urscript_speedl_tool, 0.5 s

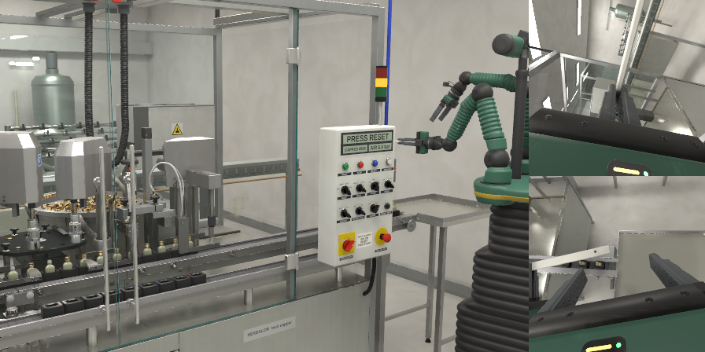R 933 183 3253, -45 82 35, 62 0 78, 109. L 707 291 3100, -78 0 63, 0 100 0, 7. Base. Camera 1693, 0 15 99, 100 0 0

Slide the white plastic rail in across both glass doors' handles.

speedl(in_tool([-0.001, -0.003, -0.001, 0.00, 0.00, 0.00]), a=5) # right
rq_move(2) # right
speedl(in_tool([-0.003, 0.000, -0.001, 0.00, 0.00, 0.00]), a=5) # left
rq_move(255) # left
set_base([-0.112, 0.113, -0.039])
